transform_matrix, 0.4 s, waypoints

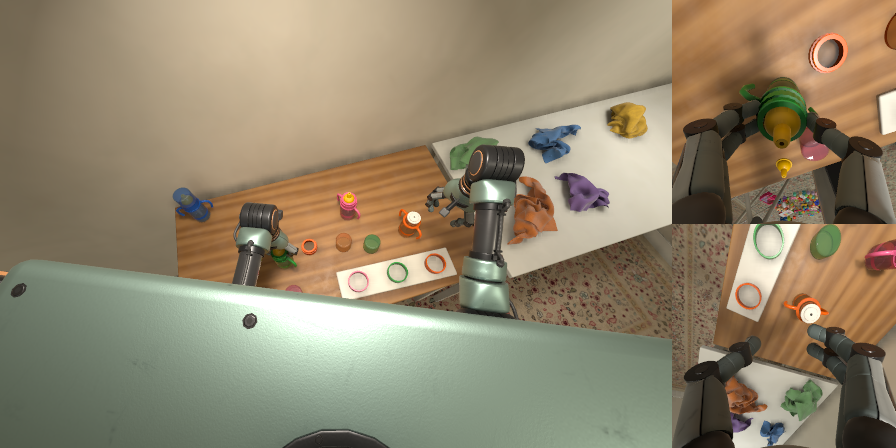R 467 -246 249, 7 2 -100, 64 77 6, 51, tips 0 -35 145, 12 33 146, -12 34 146. L 351 212 110, 0 0 -100, -13 -99 0, 46, tips 0 31 144, 12 -33 146, -12 -32 146. Base. Camera 112 7 874, 42 5 -91, 12 -99 0
right matrix: -0.769 0.635 0.069 0.467 0.638 0.770 0.020 -0.246 -0.040 0.059 -0.997 0.249; gripper: 0.051; thumb: 0.000 -0.035 0.145; index: 0.012 0.033 0.146; middle: -0.012 0.034 0.146
left matrix: 0.992 -0.128 0.004 0.351 -0.128 -0.992 0.003 0.212 0.003 -0.004 -1.000 0.110; gripper: 0.046; thumb: 0.000 0.031 0.144; index: 0.012 -0.033 0.146; middle: -0.012 -0.032 0.146
base: 0.000 0.000 0.000

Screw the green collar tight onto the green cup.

right matrix: -0.769 0.635 0.068 0.468 0.638 0.770 0.019 -0.246 -0.040 0.058 -0.997 0.249; gripper: 0.052; index: 0.012 0.034 0.146
left matrix: 0.464 -0.886 0.001 0.347 -0.886 -0.464 0.003 0.212 -0.002 -0.002 -1.000 0.095; gripper: 0.031; thumb: 0.000 -0.007 0.129; index: 0.012 -0.001 0.136; middle: -0.012 0.000 0.136
